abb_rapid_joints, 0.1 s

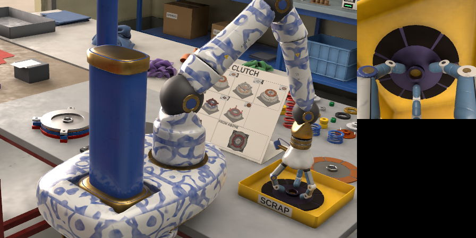R joints 22 41 -9 124 20 18 -4, 379 -181 15, -1 1 -100, 72 -70 -1, 56, tips 0 -33 134, 31 18 135, -33 20 138. Torso joints 594. Base. Camera -975 -885 822, 70 61 -37, 67 -74 6
MoveAbsJ [21.7,40.8,-9.0,123.6,20.3,17.6,-3.7], vmax, fine, tool0;
g_MoveTo 55.8;
Set_thumb [0.0,-33.0,133.9];
Set_index [31.2,17.8,134.5];
Set_middle [-33.5,19.7,138.2];
Set_torso [593.8];
Set_base [0.0,0.0,0.0];

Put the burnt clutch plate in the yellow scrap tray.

MoveAbsJ [20.1,36.5,-11.1,124.0,19.1,22.0,-2.6], vmax, fine, tool0;
g_MoveTo 57.9;
Set_thumb [0.0,-33.0,133.1];
Set_index [30.0,17.2,134.6];
Set_middle [-36.6,21.0,138.7];
